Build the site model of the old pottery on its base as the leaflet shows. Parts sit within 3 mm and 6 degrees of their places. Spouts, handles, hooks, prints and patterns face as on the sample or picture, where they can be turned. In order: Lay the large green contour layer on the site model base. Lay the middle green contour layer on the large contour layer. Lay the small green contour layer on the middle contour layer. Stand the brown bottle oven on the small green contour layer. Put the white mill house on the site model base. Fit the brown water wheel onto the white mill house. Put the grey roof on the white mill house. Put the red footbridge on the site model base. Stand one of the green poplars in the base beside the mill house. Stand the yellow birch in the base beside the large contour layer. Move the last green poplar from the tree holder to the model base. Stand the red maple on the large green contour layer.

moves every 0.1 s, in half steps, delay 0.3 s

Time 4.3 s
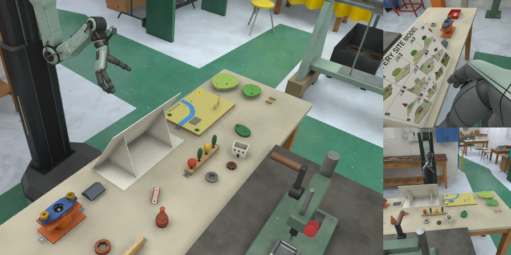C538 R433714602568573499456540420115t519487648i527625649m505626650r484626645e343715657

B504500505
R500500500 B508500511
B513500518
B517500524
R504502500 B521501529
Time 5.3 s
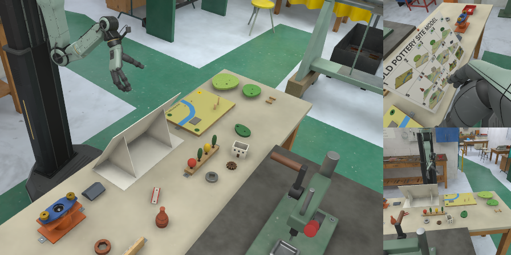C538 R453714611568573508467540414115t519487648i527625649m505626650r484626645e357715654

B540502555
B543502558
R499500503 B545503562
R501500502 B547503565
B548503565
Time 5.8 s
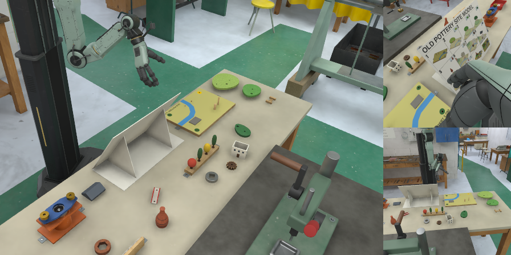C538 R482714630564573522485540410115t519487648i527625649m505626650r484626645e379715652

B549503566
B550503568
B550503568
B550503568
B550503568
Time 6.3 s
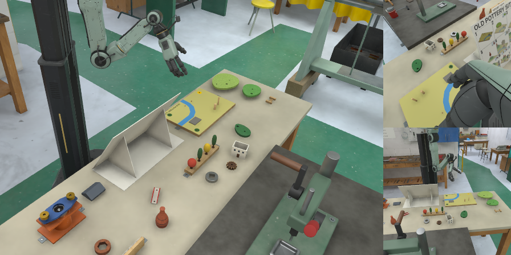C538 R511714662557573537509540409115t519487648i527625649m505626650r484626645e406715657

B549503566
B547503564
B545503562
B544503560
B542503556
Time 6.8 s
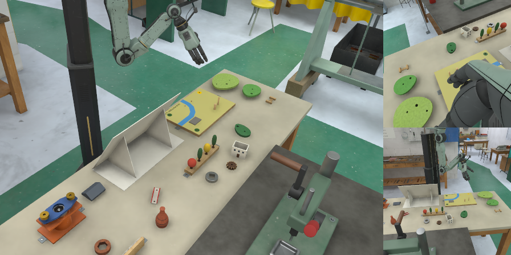C538 R532714700545573551532540414115t519487648i527625649m505626650r484626645e431715668

B539503552
B536502548
B533502543
B529502539
B526502534
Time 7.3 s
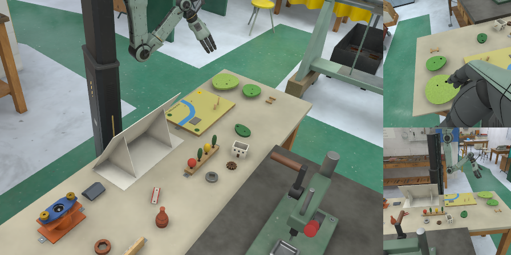C538 R541714735533574559549540423115t519487648i527625649m505626650r484626645e450715682

B522502528
B518501523
B514501518
R500498496 B510501513
B505501508
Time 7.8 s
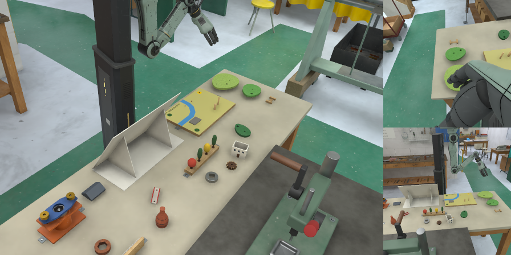C538 R543714757525574563559540430115t519487648i527625649m505626650r484626645e459715693

hold
hold
R504508489496498500500 B500500500
R512520482490496502500
R520534472484492503500
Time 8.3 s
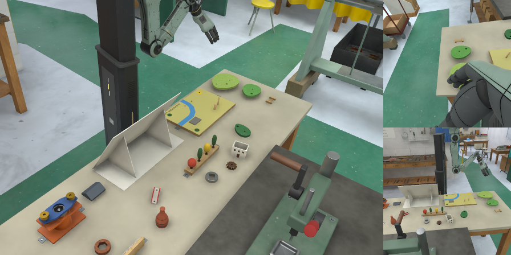C538 R543714760524573564561540431115t519487648i527625649m505626650r484626645e461715695

R528546459479490502500
R533558446474488505500
R535566439469486505500
R538570438467484505500
R538570438467484505500
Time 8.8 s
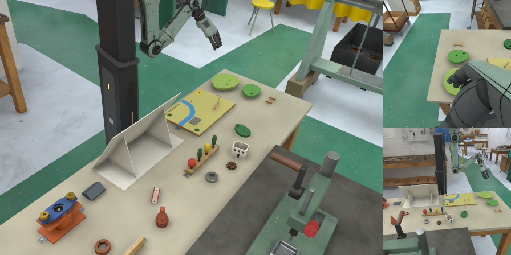C538 R549725750517584552565530430115t519487648i527625649m505626650r484626645e460715694

R540570437467484504500
R538570438467486504500
R539570439467486504500
R538570442467486504500
R533562446471486504500
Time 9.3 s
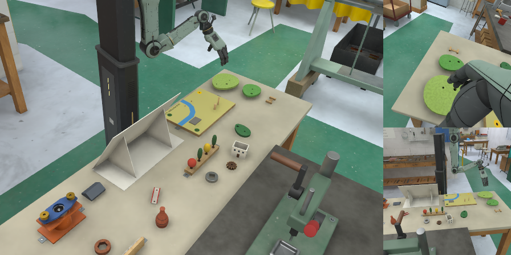C538 R559745732506596526575514435115t519487648i527625649m505626650r484626645e460715693

R528550455475488502500
R520536470481492502500
R512522482489496500500
R507510491495498498500
hold
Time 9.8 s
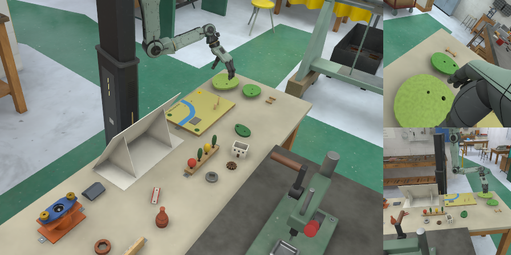C538 R567761718499600503582502442115t519487648i527625649m505626650r484626645e463715694

hold
hold
Rt500499500i500502499
Rt500491497i500511495m500506497r500502499
Rt498482491i500521488m500511493r500509495
Rt501475484i500527481m500520486r500519487
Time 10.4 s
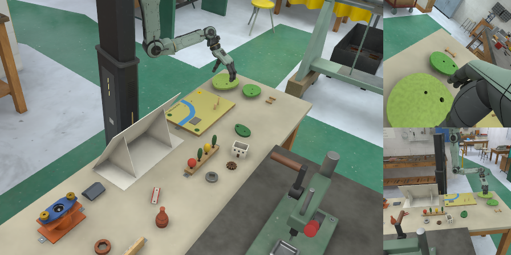C538 R568762717500600500582500443115t519487647i527625649m505626650r484626645e463715694

Rt504478483i500521481m500520484r500521484
Rt503487487m500518485r500520484
Rt501495494m500510491r500511490
Rt498499498r500506494
Rt500500498i500500499
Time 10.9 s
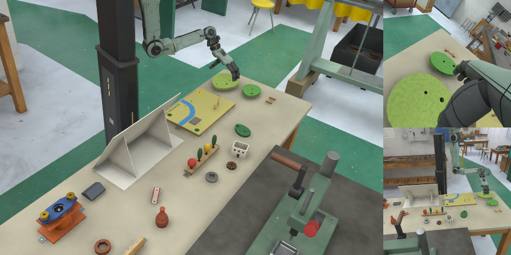C538 R568762717500600500582500443115t522457628i527654628m505651631r484650628e463715694

Rt495500498
R502504504t499501500i500499501r500500501
R506512508
R511526515
R513540520500502500500
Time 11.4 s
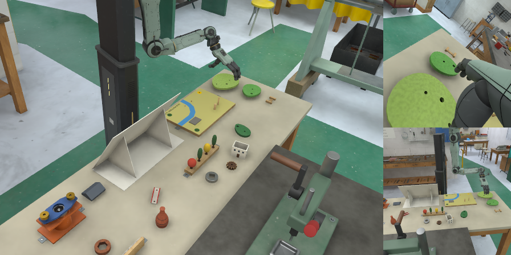C538 R568762717500600500582500443115t518456626i527655626m505655627r484656623e463715694

R510548518
R507546510
R502538504500500500500
R500528500
R500518500
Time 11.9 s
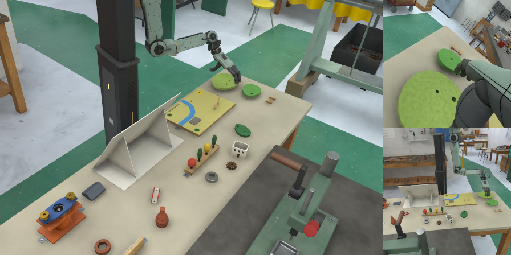C538 R571773721500600500582500442115t520457627i527654627m505655627r484656624e467715696

hold
hold
hold
Rt500503502i500496504m500496504r500495504
Rt500506506i500492507m500493507r500492507
Rt500509509i500490509m500490509r500489509
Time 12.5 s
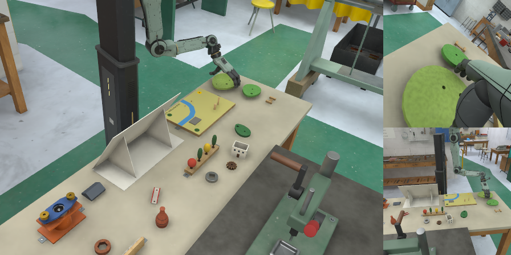C538 R571777721500600500582500442115t520457627i527654627m505655627r484656624e467714696

Rt500511509i500492507m500490509r500489509
Rt500511507i500501498m500489508r500489509
Rt500508505m500489508r500490508
Rt500502502i500494503m500499499r500497502
Rt500499498i500492506
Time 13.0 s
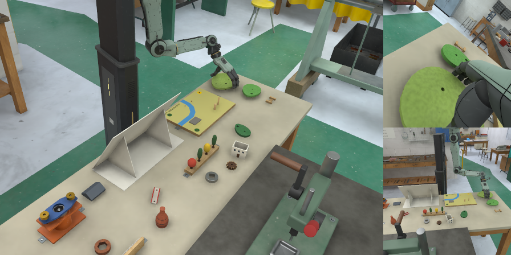C538 R571777721500600500582500442115t519468636i527646635m505643639r484641636e467714696

Rt499501499i500492506m500499498r500501499
R500502500t499504502i500494504m500497501r500499501
Rt499505502i500491505m500494503r500497502
Rt500506503
Rt500508504i500491505m500495503
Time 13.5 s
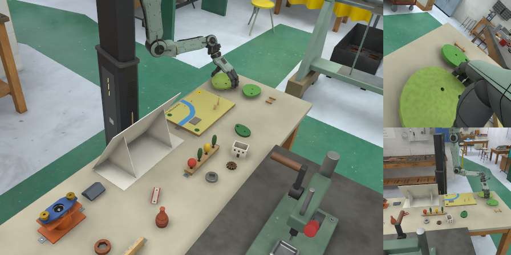C538 R571777721500600500582500442115t519470638i527644637m505641639r484637640e467715696

hold
Rt499509504m500495502
hold
Rt500511505i499490505m501494502r500497501
hold
Rt499512505i499489505m501493502r500496501
hold
Rt499514505i500488505m500492502
hold
Rt499515506
R500502500t499516506i499487505m501491502r501496501
R500494500
R500488500t499518506r501496502
R500484500
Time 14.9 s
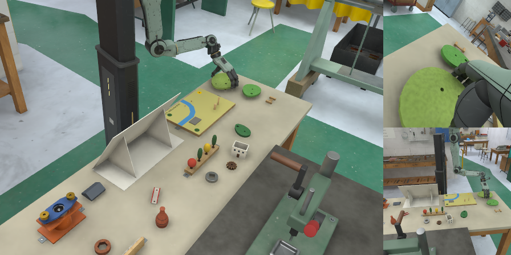C538 R571776721501600500582499442115t520472639i527643638m505640641r483634641e467715696

R500486500t498520507i499487505m500490502r500495502
R500492500
R500496500t498521508i499485506
hold
Rt499523508i500486506m501490503r501495502
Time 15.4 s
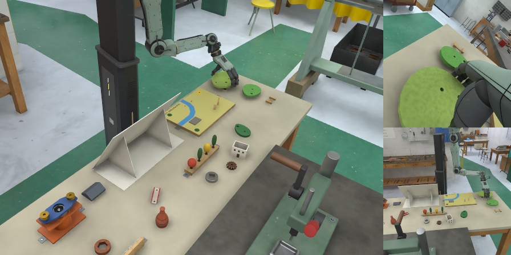C538 R571774721500600500582500442115t520472639i527643638m505640641r483634641e467715696

R500494500
R500482500
R499472492i499487505r501497501
R494466476
R489462459
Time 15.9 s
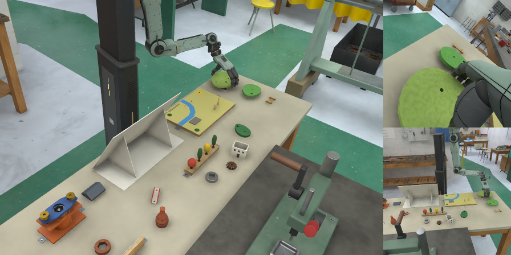C538 R571773721500600500582500442115t519471639i527642639m505640642r484633642e467715696

R483466436
R478470416
R477472407
R476472406
R476474406
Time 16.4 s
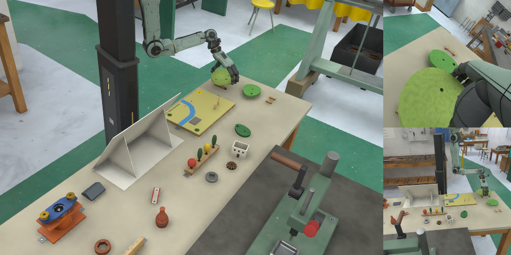C538 R568764709500600500582500442115t520471639i527642639m505640642r484633642e459715692

R474474405t499523507i499488505r500496501
R471478404
R469482404497502499500
R467484405t497521507m501489502r501493502
R469486409
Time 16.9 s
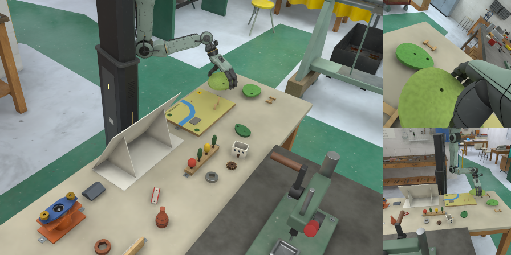C538 R561756683500600501582501443115t520472639i527643638m505640642r484634641e448714692

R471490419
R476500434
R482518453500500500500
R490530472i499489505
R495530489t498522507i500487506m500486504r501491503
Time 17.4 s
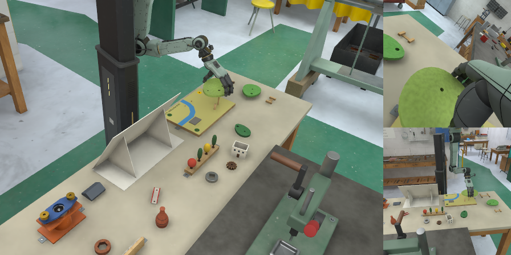C538 R553753659500600500582500442115t520472639i527643638m505640641r484634641e445714697

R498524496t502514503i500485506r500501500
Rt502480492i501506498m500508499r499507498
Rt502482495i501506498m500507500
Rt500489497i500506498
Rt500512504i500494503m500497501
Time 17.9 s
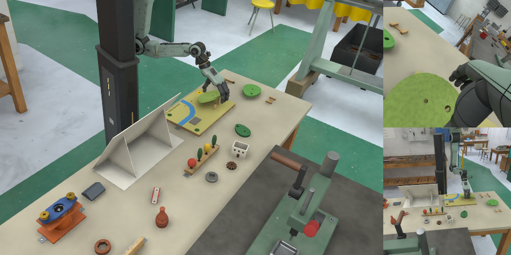C538 R551759653500600501582500442109t519497647i527625646m505627645r484627644e444714698

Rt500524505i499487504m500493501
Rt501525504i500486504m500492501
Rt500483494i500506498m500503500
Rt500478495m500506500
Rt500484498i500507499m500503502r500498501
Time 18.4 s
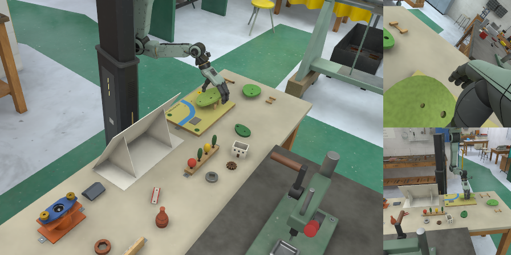C538 R551759653500600500582500442110t520497647i527624647m505629645r483633642e444714698

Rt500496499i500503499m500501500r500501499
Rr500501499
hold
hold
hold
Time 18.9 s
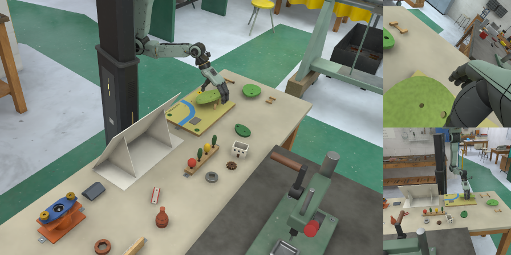C538 R551759653500600501582500442115t520481644i527631645m505632646r483633642e444714698

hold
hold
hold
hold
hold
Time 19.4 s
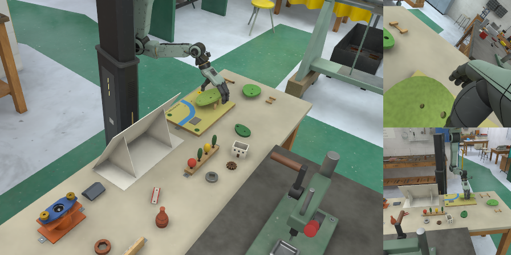C538 R551759653500600501582500442115t520480643i527633644m505633646r483634641e444714698

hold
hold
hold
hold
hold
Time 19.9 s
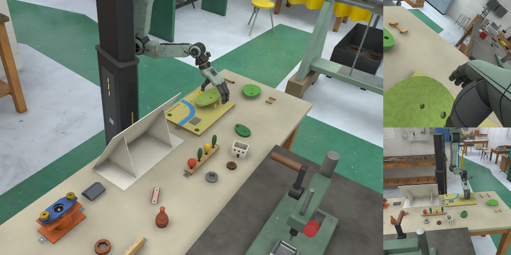C538 R551759653500600501582500442115t520480643i527633644m505633646r483634641e444714698

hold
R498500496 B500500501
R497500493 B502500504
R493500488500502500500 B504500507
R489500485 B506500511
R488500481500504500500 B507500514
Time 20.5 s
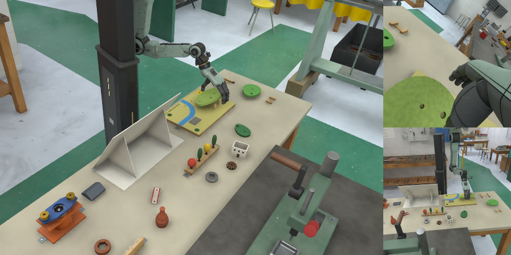C538 R551759653500600501582500442115t520480643i527633644m505633646r483634641e444714698

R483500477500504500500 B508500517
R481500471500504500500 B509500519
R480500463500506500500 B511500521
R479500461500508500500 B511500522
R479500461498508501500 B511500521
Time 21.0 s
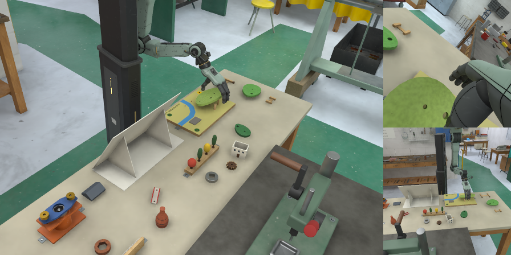C538 R551759655501600501583500444115t520480643i527633644m505633646r483634641e445714703

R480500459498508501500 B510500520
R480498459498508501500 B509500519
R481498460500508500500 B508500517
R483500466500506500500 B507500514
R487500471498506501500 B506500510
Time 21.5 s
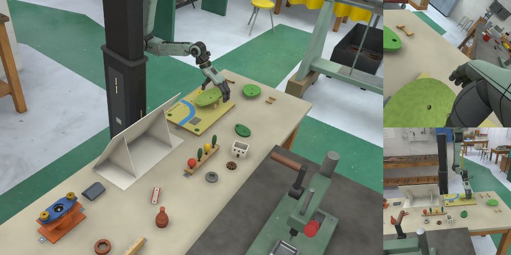C538 R552759657501600501583500445115t520480643i527633644m505633646r483634641e449714709

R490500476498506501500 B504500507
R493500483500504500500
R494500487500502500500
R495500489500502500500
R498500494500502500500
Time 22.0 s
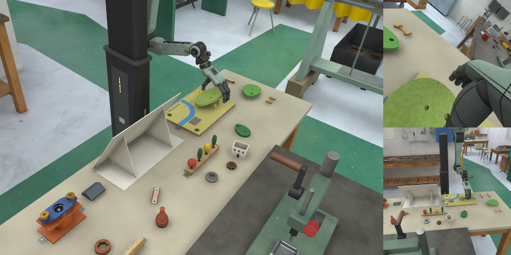C538 R552759655500600501583500444115t520480643i527633644m505633646r483634641e451714712

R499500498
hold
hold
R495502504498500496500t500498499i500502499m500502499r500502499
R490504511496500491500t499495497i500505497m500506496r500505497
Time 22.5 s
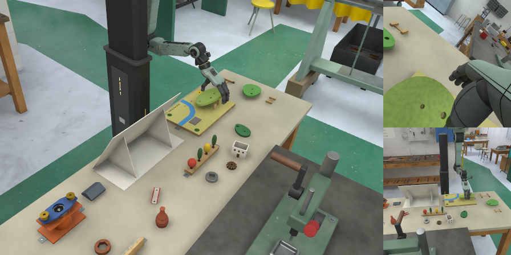C538 R551759653501600501582500442115t520480643i527633644m505633646r483634641e451714712

R483506521493502483500t503491495i500508494m500509494r500508494
R477508527490504478500t499490494i500510492m500510492r501508494
R471510532488504472500t498489493i500511491m500510492r501507494
R469512535487502471500t499490491i500511490m500510491r500507493
R474514531489502474500t500491492i500510491m500510491r500511490
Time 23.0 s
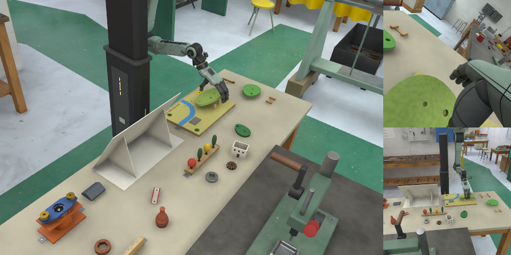C538 R549760656509599497581490442115t521472639i527639640m505640641r483640636e441711718

R482514523491502480500
R492518512494500487500t500497496i500503498r500506495
R502524504499500492500
R506522499
R506518499500500500500
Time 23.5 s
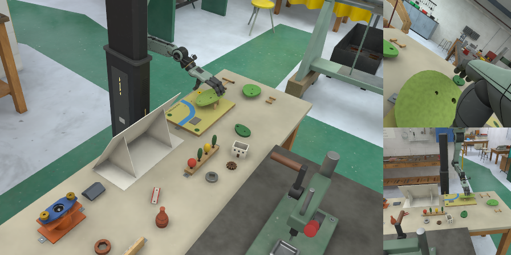C538 R543763663531594486575467442115t519458628i527654627m505654628r484654624e425704725

R504510498
hold
R500500500
hold
Rt501502502i500498502m500498502r500498502
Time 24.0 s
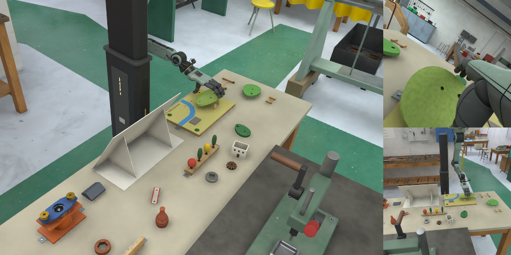C538 R544768663534593486574465443115t519458627i527654627m505655628r484655623e426705724

R500502500t501505505i500494505m500495505r500495505
Rt500508509i500491508m500492508r500492508
Rt500511509i500490509m500490509r500490509
Rt500512508i500495505m500489509r500489509
Rt500509506i500503497m500489508r500489508
Rt500502503i500498501m500498501r500495504
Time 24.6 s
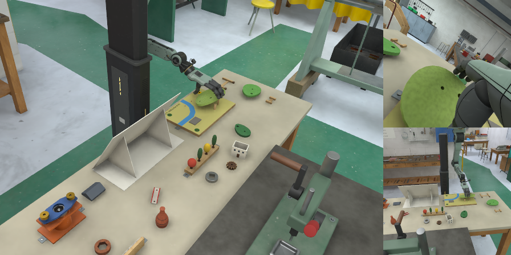C538 R544768663533593486574465443115t519464634i527648634m505649634r484649630e426705724

Rt500498498i500495503m500500498
R502502499t500497496
Rt500502500i500494504m500498501r500498501
Rt500504502i500493505m500496503r500496502
Rt499505502i500491505m500495503r500496503
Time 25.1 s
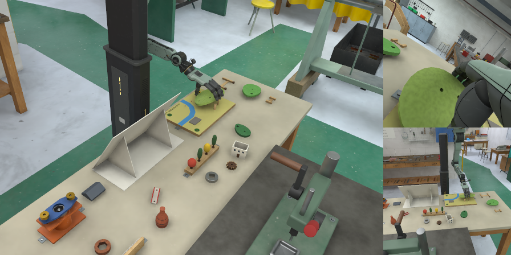C538 R544768663533593486574465443115t520470638i527643637m505641640r484638638e426705724

Rt499508503m500495502r500496502
Rt500509504i500491504m500495502r500497502
Rt500510504i500490505
Rt499510504
Rt499510504i500488505m500494502r500496501
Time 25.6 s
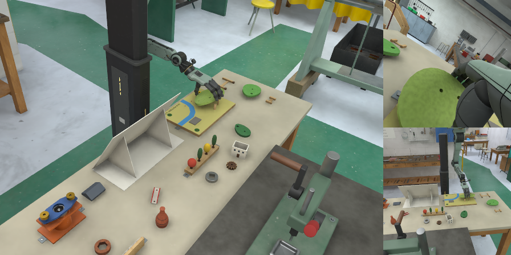C538 R544768663534593486574464443115t520471638i527642639m505640641r484634641e426705724

R502498499502500504500t498511504m500493502
R502492499505500507500
R502488499505500507500t498513505i500487506
R500488500505500507500t500515505i500485507m500492503
R498494501502500506500t501512503i500488505m500495502
